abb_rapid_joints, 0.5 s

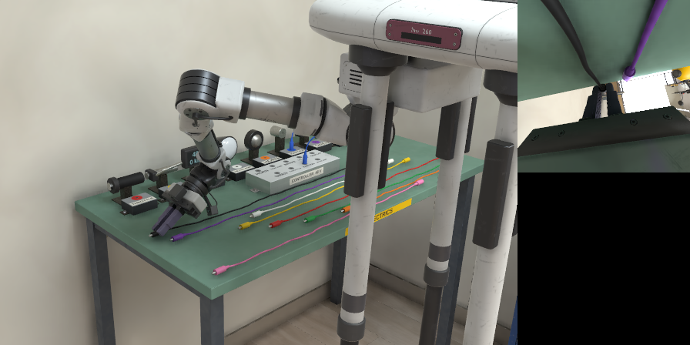R joints -55 106 132 113 -61 -95 25, 645 272 23, -2 82 -57, -100 -2 0, 11. Torso joints 667. Base. Camera -555 1044 732, 68 -63 -37, -67 -74 1
MoveAbsJ [-54.7,105.7,131.9,113.4,-60.7,-94.6,24.8], vmax, fine, tool0;
g_MoveTo 11.2;
Set_torso [667.4];
Set_base [0.0,0.0,0.0];

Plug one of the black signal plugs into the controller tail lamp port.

MoveAbsJ [-56.1,112.0,117.1,121.2,-69.1,-100.1,28.3], vmax, fine, tool0;
g_MoveTo 0.0;
Set_base [0.0,-0.1,0.0];
